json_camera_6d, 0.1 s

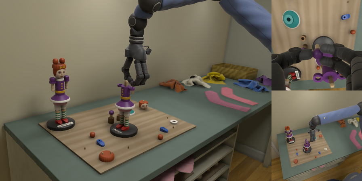R -12 -28 1051, -7 95 30, 59 28 -76, 12, tips 0 -19 158, 15 15 160, -15 16 159. Camera 488, 6 -95 -30
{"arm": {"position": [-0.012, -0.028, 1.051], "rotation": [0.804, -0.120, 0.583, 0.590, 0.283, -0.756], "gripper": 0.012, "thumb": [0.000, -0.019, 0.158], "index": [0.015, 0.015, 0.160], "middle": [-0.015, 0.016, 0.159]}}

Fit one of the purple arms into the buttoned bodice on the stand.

{"arm": {"position": [-0.002, -0.055, 1.014], "rotation": [0.944, -0.030, 0.328, 0.322, 0.297, -0.899], "gripper": 0.000, "thumb": [0.000, -0.016, 0.156], "index": [0.015, 0.013, 0.159], "middle": [-0.015, 0.014, 0.159]}}
